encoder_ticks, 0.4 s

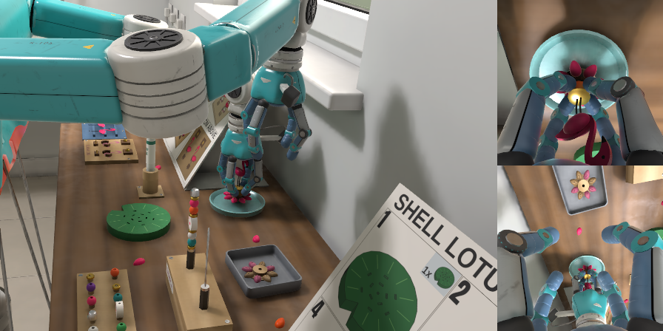R joints 89 50 -61 83 93 -102 -76, 534 -210 209, 0 0 -100, -62 79 0, 59, tips 0 -36 123, 37 0 123, 0 37 123, -37 0 123. L joints 89 9 -75 51 -96 84 17, 537 -21 43, 1 -1 -100, 75 -66 1, 15, tips 0 13 123, 15 0 123, 0 -15 123, -14 0 123. Torso joints 337. Base. Camera 285 -955 507, 25 88 -39, 97 -24 9
3061,2615,1350,2988,3110,891,1183,59,0,-36,123,37,0,123,0,37,123,-37,0,123,3056,2154,1200,2630,957,3002,2244,15,0,13,123,15,0,123,0,-15,123,-14,0,123,337,0,0,2048

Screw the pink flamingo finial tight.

3061,2615,1350,2987,3110,890,1182,59,0,-36,123,37,0,123,0,37,123,-37,0,123,3061,2153,1180,2626,974,2994,1656,1,0,2,117,-2,2,114,0,0,115,2,2,115,337,0,0,2048
